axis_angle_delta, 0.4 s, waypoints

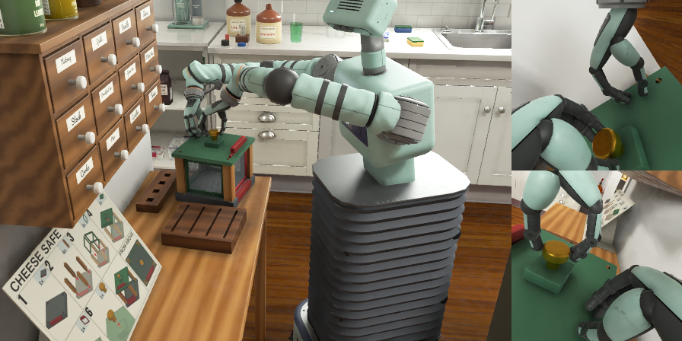R 511 -299 921, -24 24 -94, 68 73 1, 14, tips 12 26 105, 18 52 105, 3 53 105. L 476 -223 953, 1 0 -100, -98 20 -1, 32, tips 12 -17 104, 18 -62 105, 3 -61 105. Base. Camera 712 1263 1583, -22 -86 -45, -97 24 0

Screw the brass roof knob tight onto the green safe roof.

right position: -0.1 -0.1 -0.6; rotation: -0.29 0.95 0.09 0.7; gripper: 1.6; thumb: 0.0 0.0 -0.1; index: 0.0 0.0 0.0; middle: -0.1 0.4 0.2
left position: 0.1 -0.1 -0.1; rotation: 0.01 0.01 -1.00 33.9; gripper: 1.1; thumb: 0.2 -2.5 -0.7; index: -0.1 1.6 -0.4; middle: 0.1 0.9 -0.3
base: 0.0 -0.1 0.0
